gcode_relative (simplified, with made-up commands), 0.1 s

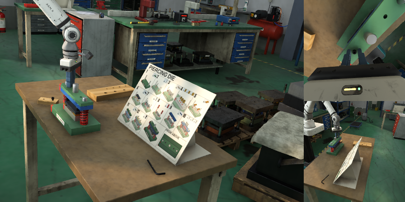R 582 -86 154, 0 0 -100, -65 -76 0, 21. Base. Camera 224 -1428 652, 47 80 -37, 88 -46 11

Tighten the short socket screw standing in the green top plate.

G91 G1 X-0.4 Y0.0 Z0.0 A0.1 B0.0 C2.3 S0.0
